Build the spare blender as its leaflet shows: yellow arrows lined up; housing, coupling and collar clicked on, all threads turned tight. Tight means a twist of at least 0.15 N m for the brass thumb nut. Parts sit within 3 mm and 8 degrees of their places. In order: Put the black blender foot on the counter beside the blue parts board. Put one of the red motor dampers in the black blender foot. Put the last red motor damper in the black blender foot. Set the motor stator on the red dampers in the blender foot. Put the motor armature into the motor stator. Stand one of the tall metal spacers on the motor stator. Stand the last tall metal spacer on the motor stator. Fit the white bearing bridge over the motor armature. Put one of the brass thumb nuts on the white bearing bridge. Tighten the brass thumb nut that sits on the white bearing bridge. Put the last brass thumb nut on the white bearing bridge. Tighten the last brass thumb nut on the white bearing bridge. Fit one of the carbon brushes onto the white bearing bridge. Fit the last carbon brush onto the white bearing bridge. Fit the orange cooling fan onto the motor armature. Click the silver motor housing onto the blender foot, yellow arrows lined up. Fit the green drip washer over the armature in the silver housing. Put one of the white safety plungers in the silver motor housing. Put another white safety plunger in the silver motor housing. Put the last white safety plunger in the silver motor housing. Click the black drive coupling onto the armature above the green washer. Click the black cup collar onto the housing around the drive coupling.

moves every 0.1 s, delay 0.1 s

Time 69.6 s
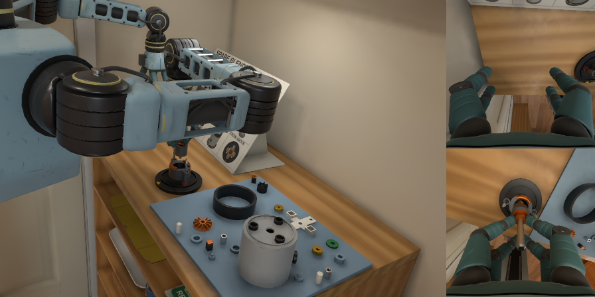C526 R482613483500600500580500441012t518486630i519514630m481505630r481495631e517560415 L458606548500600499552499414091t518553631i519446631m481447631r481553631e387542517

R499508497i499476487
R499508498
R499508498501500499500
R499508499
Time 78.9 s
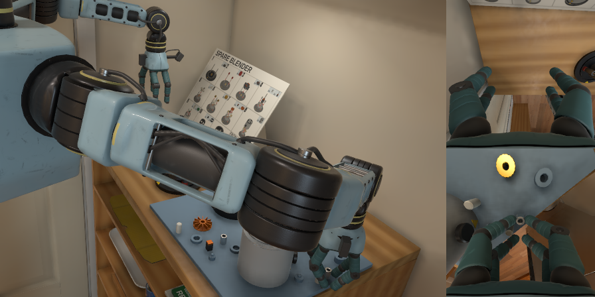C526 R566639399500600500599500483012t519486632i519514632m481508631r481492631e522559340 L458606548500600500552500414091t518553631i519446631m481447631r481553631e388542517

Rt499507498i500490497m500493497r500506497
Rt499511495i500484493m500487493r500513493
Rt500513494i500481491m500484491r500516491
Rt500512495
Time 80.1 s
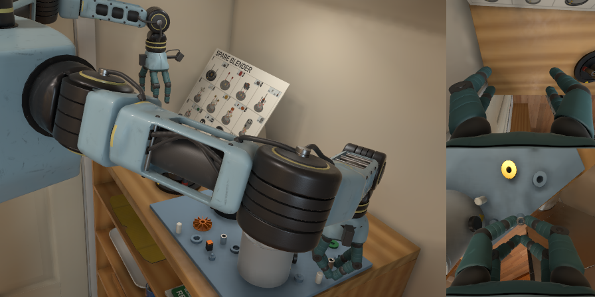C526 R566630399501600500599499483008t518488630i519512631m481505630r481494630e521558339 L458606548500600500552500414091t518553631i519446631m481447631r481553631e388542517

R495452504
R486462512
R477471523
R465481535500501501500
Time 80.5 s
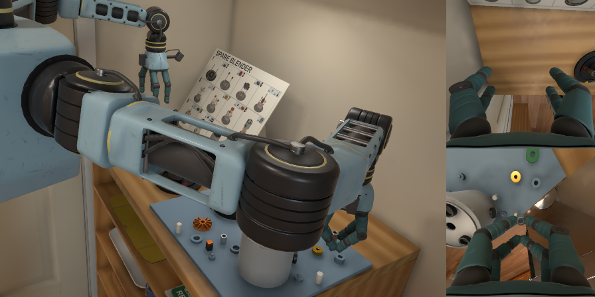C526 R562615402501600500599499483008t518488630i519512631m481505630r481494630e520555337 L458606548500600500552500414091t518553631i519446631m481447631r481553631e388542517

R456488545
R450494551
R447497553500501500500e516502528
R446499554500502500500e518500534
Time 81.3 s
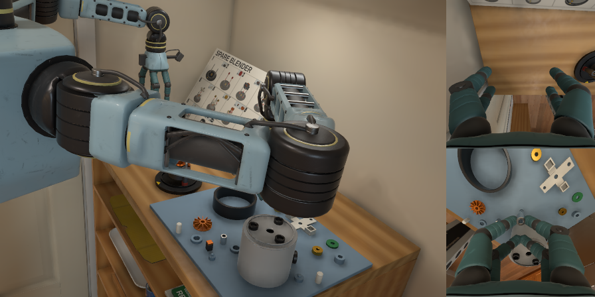C526 R532612432500600499598499480008t518488630i519512631m481505630r481494630e527557353 L458606548500600500552500414091t518553631i519446631m481447631r481553631e388542517

R446501554501502500500
R446501554501502500500
R446502554
R446502554t500511496i499481491
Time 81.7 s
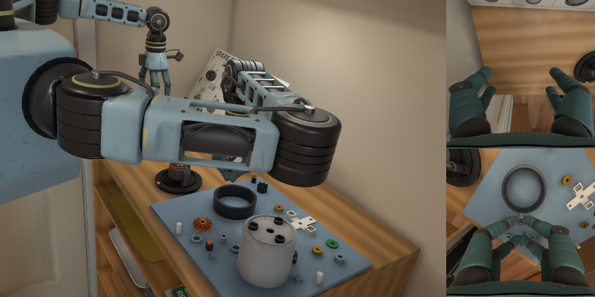C526 R514613449500600499598499478008t518488630i519512631m481505630r481494630e530558372 L458606548500600500552500414091t518553631i519446631m481447631r481553631e387542517

R447502553501501500500i499481491
R450501550501502500500i499481491
R455502545i499481491
R464503536i499481491
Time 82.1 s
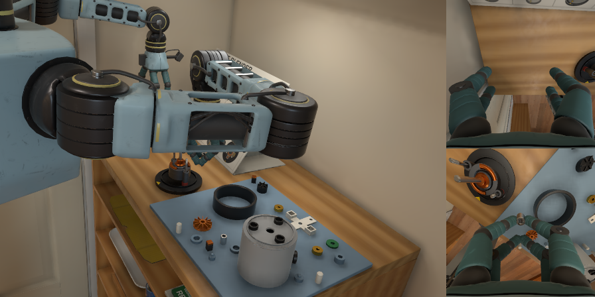C526 R497613466500600499597499476008t518488631i519512631m481505630r481494630e528559393 L458606548500600500552500414091t518553631i519446631m481447631r481553631e387542517

R473505526i499481491
R484504515i499481491
Ri498481491
Ri498481491
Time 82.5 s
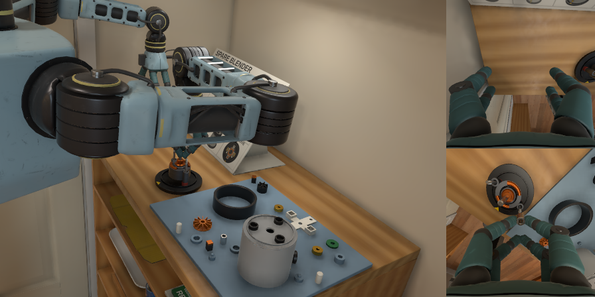C526 R488615474500600500597500476008t518488631i519512631m481505630r481494630e522560406 L457606548500600500552499414091t518553631i519446631m481447631r481553631e387542517

Ri498481491
Ri498481491
Ri498481491
Ri498481491
Ri498480491
Ri498480491
R501500498i498481491
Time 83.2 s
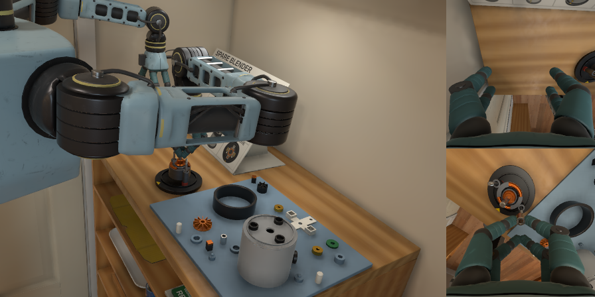C526 R488615474500600500597500476008t518488631i519512631m481505630r481494630e522560406 L458606548500600499552499414091t518553631i519446631m481447631r481553631e387542517

Ri498481491
Ri498481491
Ri498481490
R499499499i498481490
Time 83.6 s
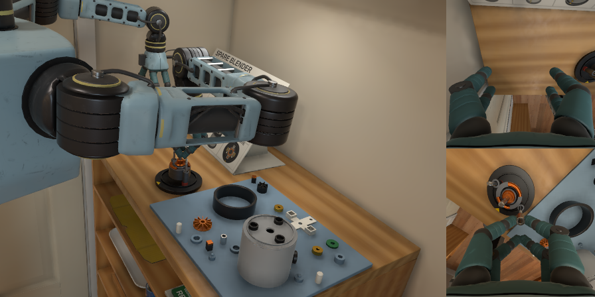C526 R488615474500600500597500476008t518488631i519512631m481505630r481494630e523560405 L458606548500600499552499414091t518553631i519446631m481447631r481553631e387542517

Ri498481491
R499500499i498481491
R500503499i498481491
R500506499i498481491
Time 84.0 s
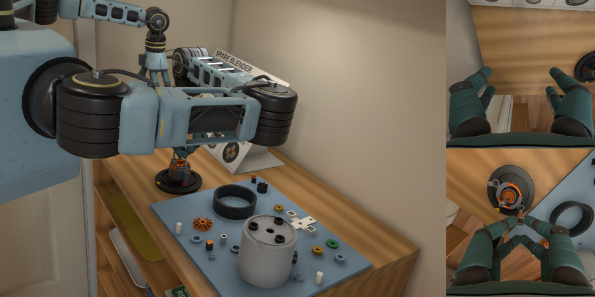C526 R488615474500600500597500476008t518488631i519512631m481505630r481494630e523560406 L458606548500600499552499414091t518553631i519446631m481447631r481553631e387542517

R500507499i498481491
R500508499i498481491
R499508499i498481491
R499510498i497481491
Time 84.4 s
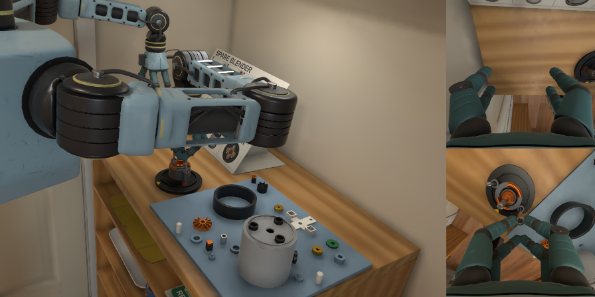C526 R488617474500600500597500476008t518488631i519512631m481505630r481494630e522561406 L458606548500600499552499414091t518553631i519446631m481447631r481553631e387542517

R499512498i497481491
R500516498500500499500i497481491
R500519499i497481491
R500520499i497481491
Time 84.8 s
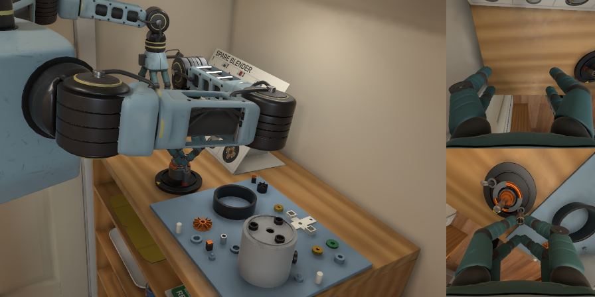C526 R488621474500600500597500476008t518488631i519512631m481505630r481494630e522563405 L458606548500600500552499414091t518553631i519446631m481447631r481553631e387542517

R499517499i497481491
R500512499i497481491
Ri497481491
Ri497481491
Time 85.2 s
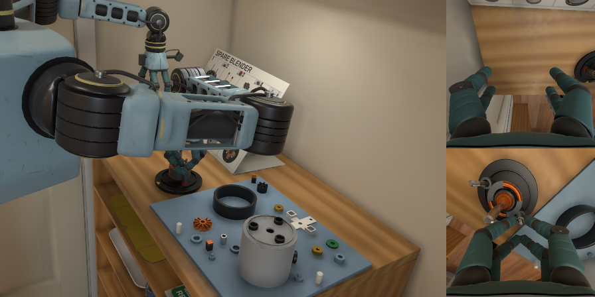C526 R488627474501600500597499476008t518488631i519512631m481505630r481494630e522565406 L458606548500600499552499414091t518553631i519446631m481447631r481553631e387542517

Ri497481491
Ri497481491
Ri497482491
Rt500509497i498486494m500489495r500511495
R499499499t500503499i499495498m500496498r500504498
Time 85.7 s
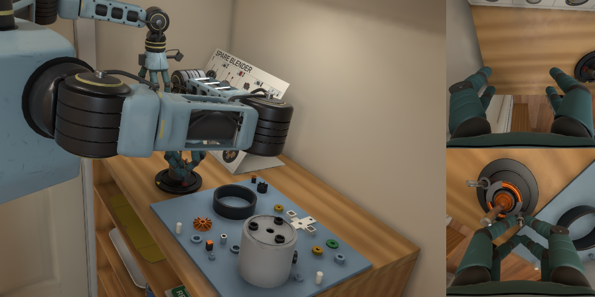C526 R488628474501600500597499476008t518488631i519512631m481505630r481494630e522566406 L458606548500600499552499414091t518553631i519446631m481447631r481553631e387542517

R499498499t500499500i500501500m500501500r500499500
R499494499t500497500i500503500m500503500r500497500
R500490499t500495500i500505500m500505500r500495500
R500481498t500483499i500517499m500519500r500482500
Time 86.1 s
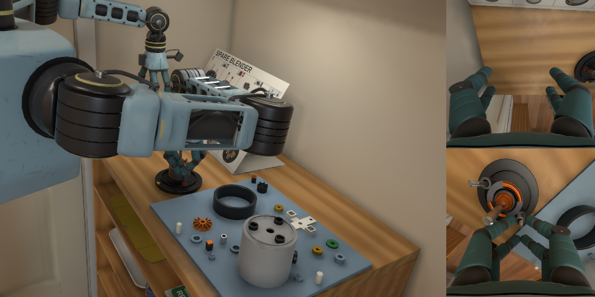C526 R488627474501600500597499476013t518485631i519514631m481508630r481492630e522565406 L458606548500600499552499414091t518553631i519446631m481447631r481553631e387542517

R501475496t500485500i500515500m500520501r500481501
R504473490t500490500i500511500r500484501
R509477481500499500500i500504500m500509500
R517486467500497501500m500504500r500496500
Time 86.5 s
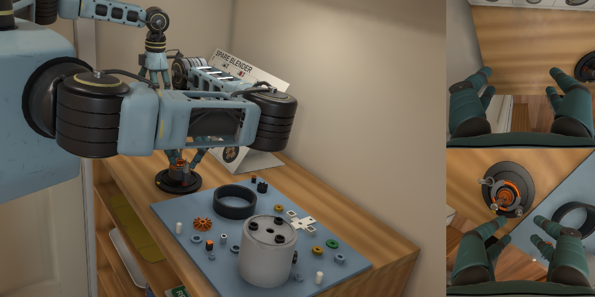C526 R489619472501600500597499476042t518471631i519529631m481527631r481473631e524562403 L457606548500600499552499414091t518553631i519446631m481447631r481553631e387542517

R524494454500495501500r500498500
R529502444499493501500
R531507439499491500500e511497437
R532509437499490500500
